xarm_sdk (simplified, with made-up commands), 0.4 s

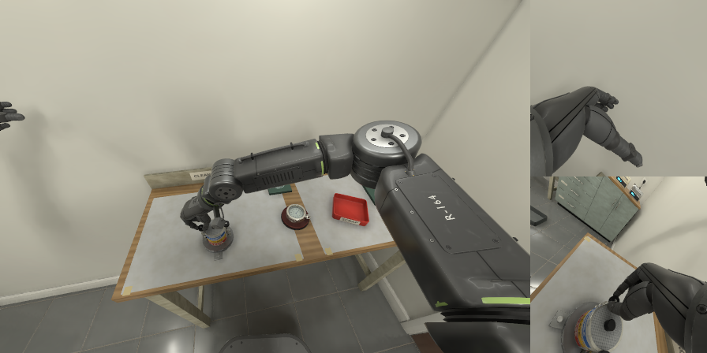R 396 169 82, 0 0 -100, 9 100 0, 2, tips 14 29 104, 13 51 106, 6 37 59, -8 34 52, -17 33 47. L 500 502 366, 79 -58 -22, -58 -81 3, 81, tips 13 10 103, 18 -89 104, 3 -90 105, -11 -90 102, -24 -88 86. Base. Camera 135 1 519, 72 -3 -69, -3 -100 0
right.set_servo_cartesian([396.4, 168.8, 81.7, -179.9, 0.0, 175.0])
right.set_gripper_position(25)
right.move_thumb(14.0, 28.7, 103.9)
right.move_index(13.0, 50.8, 105.5)
right.move_middle(5.6, 36.6, 58.6)
right.move_ring(-8.1, 33.9, 52.2)
right.move_little(-17.4, 33.2, 47.1)
left.set_servo_cartesian([499.7, 502.0, 366.0, 171.2, -77.0, -27.2])
left.set_gripper_position(850)
left.move_thumb(12.7, 10.3, 103.3)
left.move_index(17.7, -89.0, 104.3)
left.move_middle(3.4, -89.5, 105.3)
left.move_ring(-10.5, -90.1, 102.1)
left.move_little(-23.6, -87.9, 85.7)
base.move(0.0, 0.0, 0.0)

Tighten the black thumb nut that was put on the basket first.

right.set_servo_cartesian([396.3, 167.9, 81.0, -179.7, 0.1, 133.7])
right.set_gripper_position(0)
right.move_thumb(14.9, 51.0, 93.8)
right.move_index(17.9, 24.8, 92.6)
right.move_middle(5.6, 36.6, 55.6)
right.move_ring(-8.1, 34.0, 49.6)
right.move_little(-17.4, 33.6, 44.4)
left.set_servo_cartesian([500.0, 501.9, 365.9, 171.1, -77.0, -27.1])
base.move(0.1, 0.0, 0.0)
